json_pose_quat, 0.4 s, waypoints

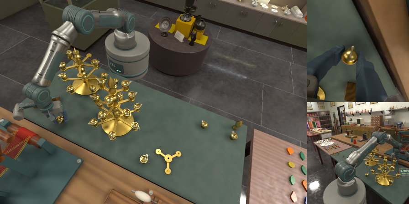R 741 82 33, 2 -2 -100, 77 -63 2, 36. Base. Camera 874 710 878, -53 -26 -81, -54 84 9
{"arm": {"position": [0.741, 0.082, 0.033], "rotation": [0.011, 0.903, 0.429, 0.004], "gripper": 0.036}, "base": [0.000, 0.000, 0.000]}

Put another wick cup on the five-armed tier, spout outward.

{"arm": {"position": [0.656, 0.067, 0.162], "rotation": [0.009, 0.910, 0.415, 0.005], "gripper": 0.033}}
